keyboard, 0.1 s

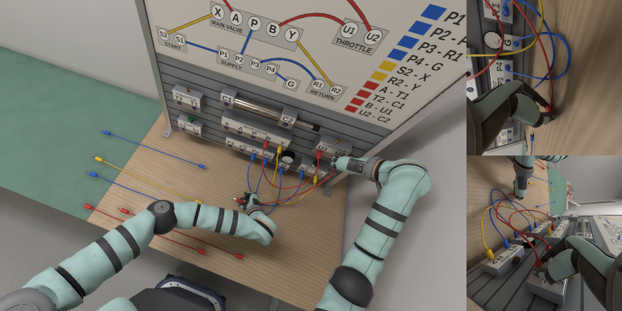R 391 568 321, 20 79 58, -96 5 27, 2, tips 13 29 104, 14 49 107, 6 38 52. L 119 797 258, -51 82 27, -44 2 -90, 2, tips 12 -29 104, 13 -51 107, 6 -37 62. Base. Camera 809, 9 86 50, 99 -11 0

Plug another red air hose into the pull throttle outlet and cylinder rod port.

R> x2 L> x2
